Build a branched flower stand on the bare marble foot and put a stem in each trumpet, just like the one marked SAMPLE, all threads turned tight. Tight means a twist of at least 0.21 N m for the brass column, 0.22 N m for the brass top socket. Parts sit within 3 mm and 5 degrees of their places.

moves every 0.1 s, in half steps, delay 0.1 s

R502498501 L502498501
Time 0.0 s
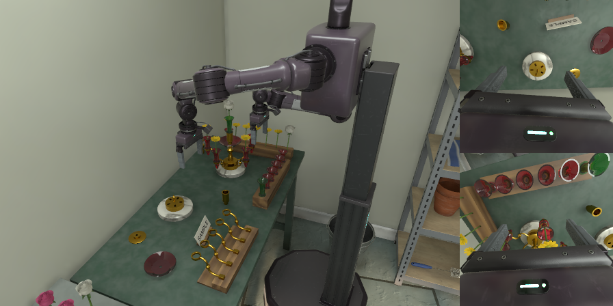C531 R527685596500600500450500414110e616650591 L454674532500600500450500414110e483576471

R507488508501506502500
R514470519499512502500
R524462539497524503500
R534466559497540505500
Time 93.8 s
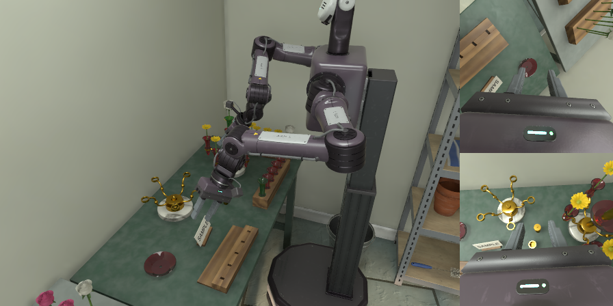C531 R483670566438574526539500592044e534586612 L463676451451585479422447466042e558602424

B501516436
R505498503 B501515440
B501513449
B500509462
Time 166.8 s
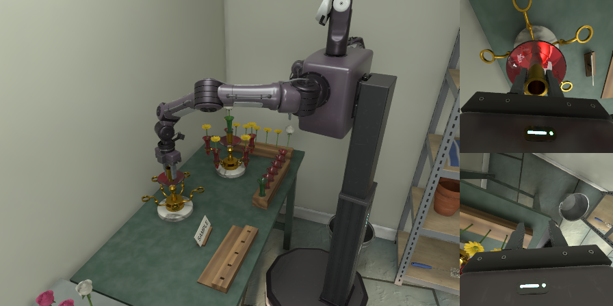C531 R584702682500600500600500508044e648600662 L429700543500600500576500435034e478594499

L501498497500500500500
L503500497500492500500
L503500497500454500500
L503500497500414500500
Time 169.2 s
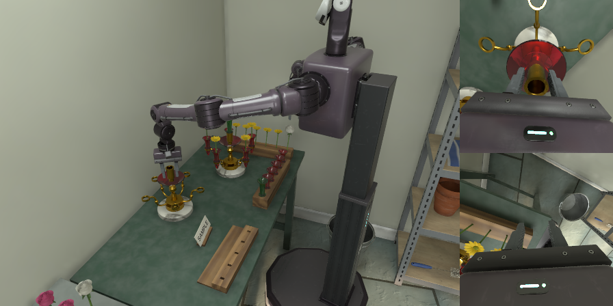C531 R584702682500600500600500508044e648599662 L428700543500600500407500464044e479607494

L501498497500392500500e500500511
L503500497500392500500
L502498499501392502500e498498507
L502500495500398500500
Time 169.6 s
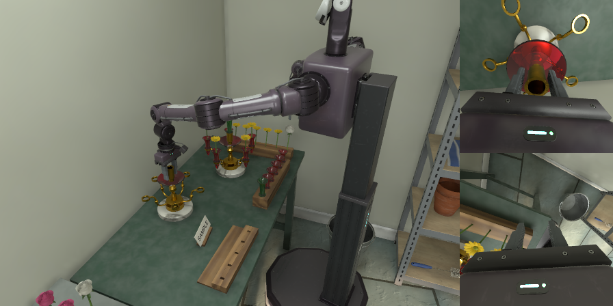C531 R584702682500600500600500508044e648600662 L429700543500600500464500407044e479607494

L501496497500438500500
L501498497500480500500
hold
L504500499502500499485
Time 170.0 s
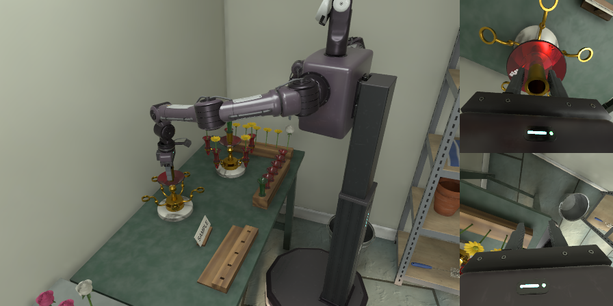C531 R584702682500600500600500508044e648600662 L428700543500600499501499400044e479608494

hold
hold
hold
hold
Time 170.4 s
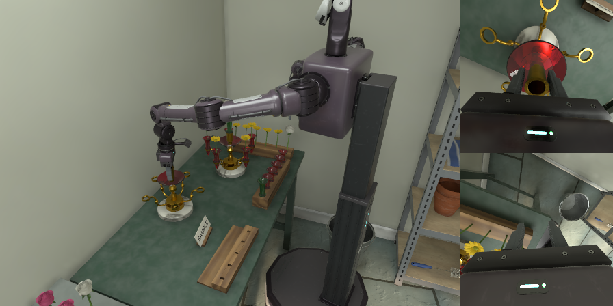C531 R584702682500600500600500508044e648600662 L429700543500600500501500400036e479608494

hold
L501498497500508500500
L501498497500546500500
L501498497501588502500e495484510
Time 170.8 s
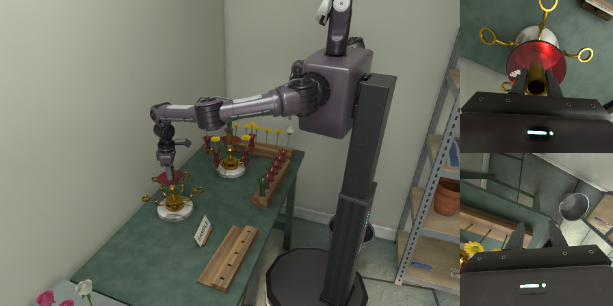C531 R584702682500600500600500508044e648600662 L429700543500600500499500400033e479608494

L501498497500606500500
L502498499500608500500
L502498499500608500500
L502498499500608500500e497480516
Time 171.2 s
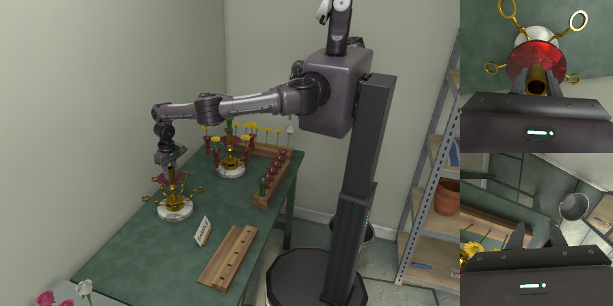C531 R584702682500600500600500508044e648599662 L429700542500600500424500435033e479604495

L502498499500608500500
L502498499500608500500
L502498499500608500500
L502498499500608500500
